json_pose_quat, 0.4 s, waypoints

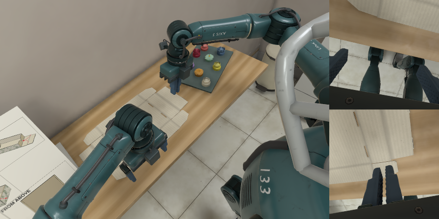R 496 -114 929, 0 15 -99, 0 -99 -15, 7. L 367 132 927, 1 1 -100, 1 -100 -1, 110. Base. Camera 142 222 1477, 47 -37 -80, -70 -70 -9
{"right": {"position": [0.496, -0.114, 0.929], "rotation": [0.077, -0.997, -0.001, -0.001], "gripper": 0.007}, "left": {"position": [0.367, 0.132, 0.927], "rotation": [0.004, -1.000, -0.004, -0.004], "gripper": 0.110}, "base": [0.000, 0.000, 0.000]}

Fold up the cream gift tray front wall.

{"right": {"position": [0.535, -0.038, 0.919], "rotation": [0.108, -0.994, -0.002, -0.004], "gripper": 0.000}, "left": {"position": [0.367, 0.133, 0.928], "rotation": [0.000, -1.000, 0.000, 0.000]}}
